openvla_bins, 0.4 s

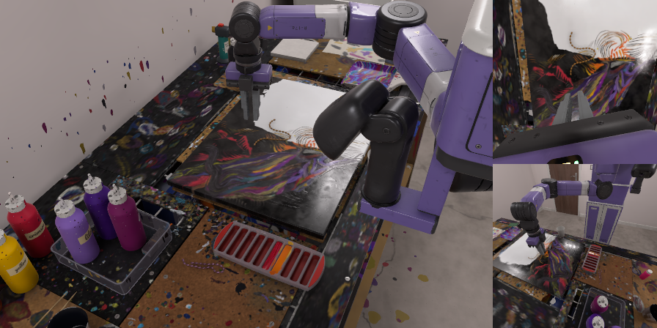R 14 -135 1206, 6 75 66, 97 11 -21, 15. Camera 880, -5 -74 -67

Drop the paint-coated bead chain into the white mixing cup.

134 151 192 129 154 152 35
